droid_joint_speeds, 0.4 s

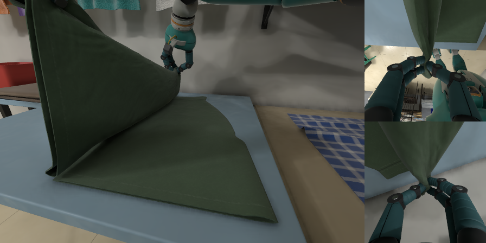R joints 103 35 -58 59 52 -70 -12, 775 -83 889, 59 3 -80, 40 86 33, 0, tips 0 -6 144, 12 11 144, -12 9 148. L joints 130 54 -76 104 -61 102 -33, 409 86 1003, -17 13 -98, -42 -91 -5, 0, tips 0 10 144, 12 -7 146, -12 -6 146. Torso joints 386. Base. Head -8 23. Camera 187 -14 947, 91 -14 -39, -15 -99 0

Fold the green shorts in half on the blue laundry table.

[0.05, -0.06, 0.01, -0.09, -0.01, -0.03, -0.04, 1.00, 0.000, 0.000, 0.000, 0.000, 0.000, 0.000, 0.000, 0.000, 0.000, -0.03, 0.17, 0.06, -0.01, 0.03, 0.05, -0.16, 1.00, 0.000, 0.000, 0.000, 0.000, 0.000, 0.000, 0.000, 0.000, 0.000, 0.001, 0.000, 0.000, 0.000, 0.00, 0.00]
